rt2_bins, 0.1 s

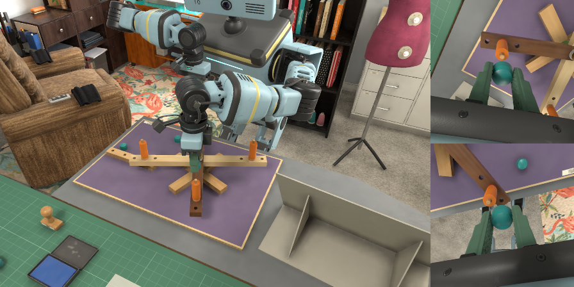R 333 -9 221, 1 0 -100, 19 -98 1, 27. L 616 235 222, -1 0 -100, -84 -54 0, 26. Base. Camera 1097 658 798, -63 -47 -62, -60 80 1

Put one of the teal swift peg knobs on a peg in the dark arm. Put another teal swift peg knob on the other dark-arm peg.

0 127 133 128 128 128 128 253 128 128 128 128 128 128 254 128 128 128
